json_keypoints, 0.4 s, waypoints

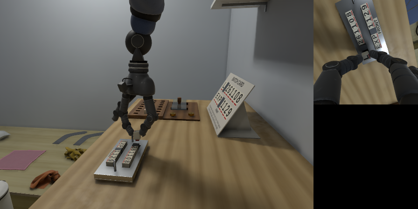R 270 -676 876, -7 3 -100, 40 92 0, 63, tips 0 -18 176, 15 17 179, -15 118 160. Base. Camera -298 -848 1122, 94 19 -27, 19 -98 -1
{"arm": {"points": [278.1, -678.9, 995.6, 253.3, -713.9, 876.1, 286.5, -637.6, 875.8], "thumb": [0.0, -18.1, 176.1], "index": [15.2, 16.9, 178.7], "middle": [-15.2, 118.3, 160.3]}, "base": [0.0, 0.0, 0.000]}

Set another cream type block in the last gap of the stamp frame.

{"arm": {"points": [277.6, -686.6, 987.2, 256.3, -707.0, 866.0, 283.5, -644.5, 869.9], "thumb": [0.0, -13.2, 174.9], "index": [15.2, 11.3, 177.3], "middle": [-15.2, 118.5, 160.1]}, "base": [0.4, -0.1, 0.001]}
